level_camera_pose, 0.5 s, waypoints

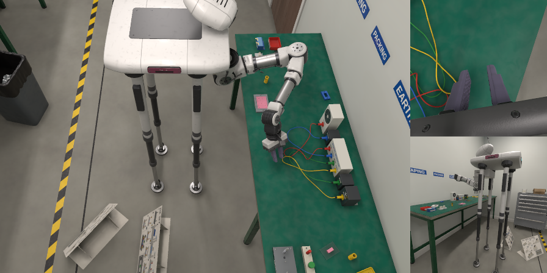R 391 1420 737, 29 86 -43, -84 1 -54, 26. Base. Camera 2375, 3 86 51, 100 -3 0
R598855434529586457416501446026 B500500500

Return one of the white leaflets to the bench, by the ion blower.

R594854431526586457414501449026 B499500499
